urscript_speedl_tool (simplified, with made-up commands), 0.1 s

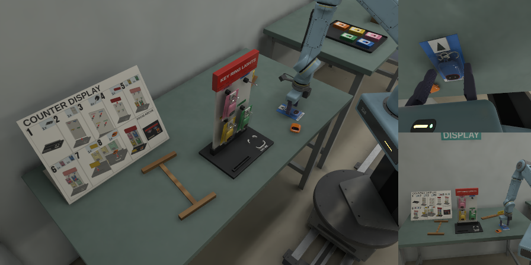R 411 824 1008, 0 100 1, 64 0 77, 57. Base. Camera 850, 0 70 71, 100 0 0

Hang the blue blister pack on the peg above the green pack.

speedl(in_tool([-0.001, -0.008, 0.028, 0.00, -0.03, 0.00]), a=5)
rq_move(66)
set_base([0.000, 0.000, 0.00])
